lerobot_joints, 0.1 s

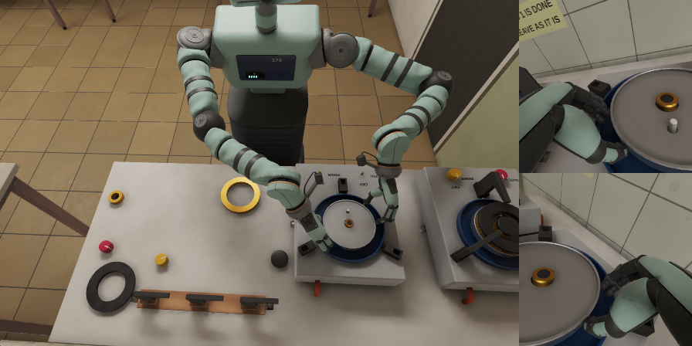R joints 96 8 -52 45 80 -63 60, 655 177 903, -14 41 -90, 94 33 0, 40, tips 11 13 104, 17 66 105, 4 66 105. L joints 51 80 -32 114 73 -77 113, 588 310 901, 24 -37 -90, -85 -53 -1, 39, tips 12 -14 105, 17 -66 106, 3 -65 106. Torso joints 156. Base. Camera 933 43 1673, -52 -6 -85, -5 100 -4
{"right_j1.pos": 96.1, "right_j2.pos": 7.7, "right_j3.pos": -52.2, "right_j4.pos": 45.3, "right_j5.pos": 80.1, "right_j6.pos": -62.7, "right_j7.pos": 60.0, "right_grip.pos": 50, "right_thumb_x.pos": 11.4, "right_thumb_y.pos": 13.2, "right_thumb_z.pos": 104.2, "right_index_x.pos": 16.9, "right_index_y.pos": 65.9, "right_index_z.pos": 105.1, "right_middle_x.pos": 3.6, "right_middle_y.pos": 65.9, "right_middle_z.pos": 105.2, "left_j1.pos": 50.6, "left_j2.pos": 79.5, "left_j3.pos": -31.7, "left_j4.pos": 114.5, "left_j5.pos": 72.9, "left_j6.pos": -77.0, "left_j7.pos": 113.3, "left_grip.pos": 49, "left_thumb_x.pos": 11.8, "left_thumb_y.pos": -13.7, "left_thumb_z.pos": 104.6, "left_index_x.pos": 16.9, "left_index_y.pos": -66.4, "left_index_z.pos": 105.5, "left_middle_x.pos": 3.4, "left_middle_y.pos": -65.2, "left_middle_z.pos": 105.6, "t1.pos": 156.4, "forward.pos": 0.0, "left.pos": 0.0, "turn_left.pos": 0.0}

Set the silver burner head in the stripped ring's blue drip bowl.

{"right_j1.pos": 96.7, "right_j2.pos": 10.0, "right_j3.pos": -54.0, "right_j4.pos": 47.0, "right_j5.pos": 82.5, "right_j6.pos": -62.6, "right_j7.pos": 60.1, "right_grip.pos": 53, "right_thumb_x.pos": 13.8, "right_thumb_y.pos": 10.7, "right_thumb_z.pos": 104.3, "right_index_x.pos": 17.7, "right_index_y.pos": 67.2, "right_index_z.pos": 105.1, "right_middle_x.pos": 3.6, "right_middle_y.pos": 66.6, "right_middle_z.pos": 105.1, "left_j1.pos": 49.6, "left_j2.pos": 82.2, "left_j3.pos": -30.7, "left_j4.pos": 115.0, "left_j5.pos": 74.3, "left_j6.pos": -75.1, "left_j7.pos": 112.1, "left_grip.pos": 53, "left_thumb_x.pos": 12.8, "left_thumb_y.pos": -11.7, "left_thumb_z.pos": 104.6, "left_index_x.pos": 17.4, "left_index_y.pos": -66.7, "left_index_z.pos": 105.5, "left_middle_x.pos": 3.4, "left_middle_y.pos": -66.0, "left_middle_z.pos": 105.9, "t1.pos": 155.6, "forward.pos": 0.0, "left.pos": 0.0, "turn_left.pos": 0.0}
